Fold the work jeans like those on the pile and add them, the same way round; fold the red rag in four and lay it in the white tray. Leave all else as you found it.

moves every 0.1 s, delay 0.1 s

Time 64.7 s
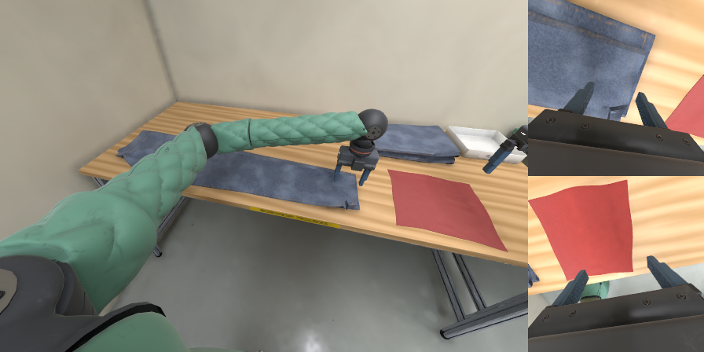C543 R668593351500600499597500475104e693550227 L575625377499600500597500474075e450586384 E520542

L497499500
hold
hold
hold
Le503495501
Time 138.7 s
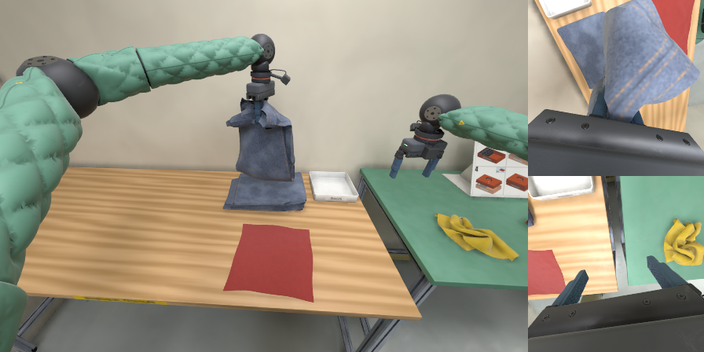C534 R625596393500600499600500505104e685553281 L501561433499600499445499417023e398519355 E503533

L528497508501519499500e539507513
L528498508500519499500e539509512
L528498508500519500500e540508510
L528498508501519500500e541507510
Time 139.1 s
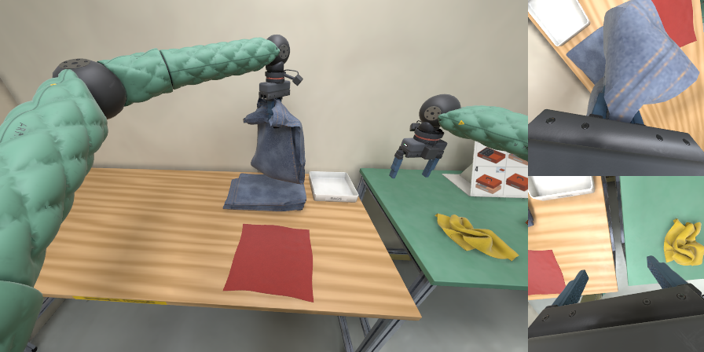C534 R625596393500600499600500505104e685553281 L513562437500600499425499434023e410521359 E503533

L527498507501518500500e541508509
L527498507501518499500e540509508
L527498507501519499500e541509507
L525498507501518500500e541509506
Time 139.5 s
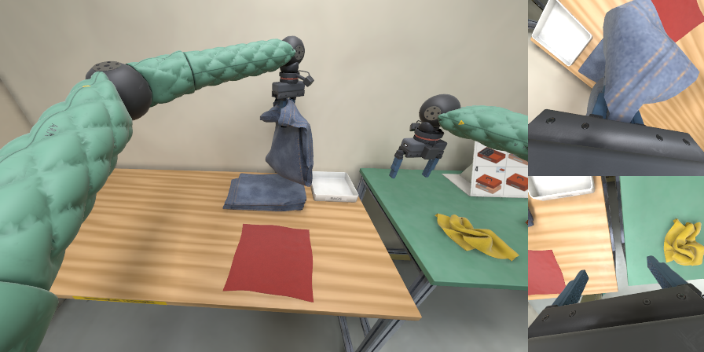C534 R624596393500600499600500505104e685553281 L525563441500600500410500456023e423522362 E503533

L523498506500516500500e542509505
L521498505500515500500e539508503
L519498504501514499500e536508503
L517497503501512499500e533508502
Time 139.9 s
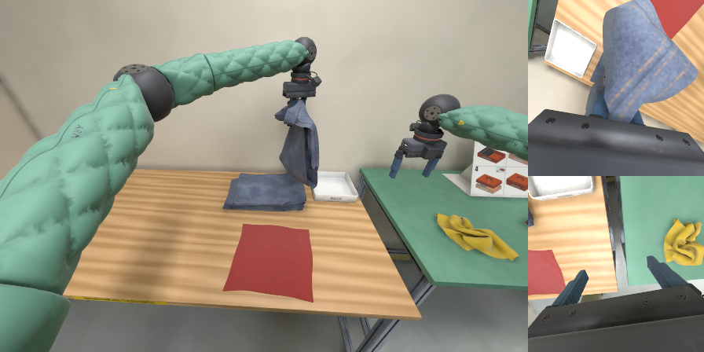C534 R624596393500600499600500505104e684553281 L535563444499600499403499477023e435523363 E503533

L515497503501511500500e534510502
L513497502500510500500e533508501
L512499502500510500500e531509500
L510498502501508499500e527506500
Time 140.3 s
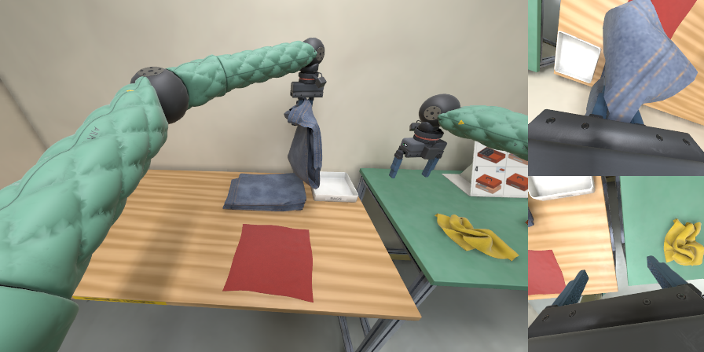C534 R624596393500600499600500505104e684553281 L541564445499600499400499492022e443524364 E503533

L508498501501507500500
L505496501501505500500
L504496500500504499500
L502496499500503499500
